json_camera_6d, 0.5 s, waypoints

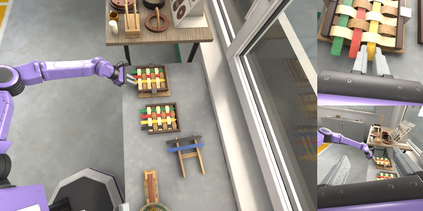R -121 229 347, -17 -89 42, 96 -25 -15, 94. L -140 -131 919, 62 22 76, 11 93 -36, 17. Camera 851, 7 -37 -93
{"right": {"position": [-0.121, 0.229, 0.347], "rotation": [-0.241, -0.372, -0.897, 0.956, -0.250, -0.153], "gripper": 0.094}, "left": {"position": [-0.140, -0.131, 0.919], "rotation": [0.780, -0.306, -0.546, 0.109, 0.925, -0.363], "gripper": 0.017}}

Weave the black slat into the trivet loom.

{"right": {"position": [-0.120, 0.229, 0.348], "rotation": [-0.240, -0.372, -0.897, 0.956, -0.250, -0.152], "gripper": 0.094}, "left": {"position": [-0.137, -0.132, 0.918], "rotation": [0.780, -0.306, -0.546, 0.109, 0.925, -0.363], "gripper": 0.032}}
